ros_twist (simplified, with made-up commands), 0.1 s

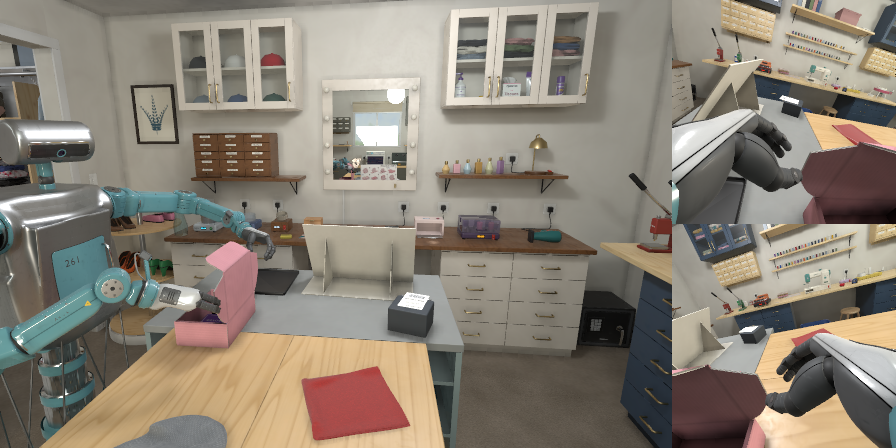R 574 -131 175, 22 79 -57, 96 -27 0, 30, tips 15 24 125, 21 70 125, 4 69 125. L 580 270 176, 21 -79 -57, -97 -25 0, 29, tips 15 -25 125, 21 -69 125, 4 -69 125. Base. Camera 1005 -979 585, -12 97 -22, 99 12 -1

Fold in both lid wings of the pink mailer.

right_twist: {linear: {x: -0.002, y: 0.110, z: -0.005}, angular: {x: 0.00, y: 0.00, z: 0.00}}
right_gripper: {position: 0.030}
right_thumb: {thumb_x: 0.000, thumb_y: 0.000, thumb_z: 0.000}
right_index: {index_x: 0.000, index_y: 0.000, index_z: 0.000}
right_middle: {middle_x: 0.000, middle_y: 0.000, middle_z: 0.000}
left_twist: {linear: {x: 0.003, y: -0.107, z: -0.003}, angular: {x: 0.00, y: 0.01, z: 0.09}}
left_gripper: {position: 0.029}
left_thumb: {thumb_x: 0.000, thumb_y: 0.000, thumb_z: 0.000}
left_index: {index_x: 0.000, index_y: 0.000, index_z: 0.000}
left_middle: {middle_x: 0.000, middle_y: 0.000, middle_z: 0.000}
cmd_vel: {linear: {x: 0.000, y: 0.000}, angular: {z: 0.00}}
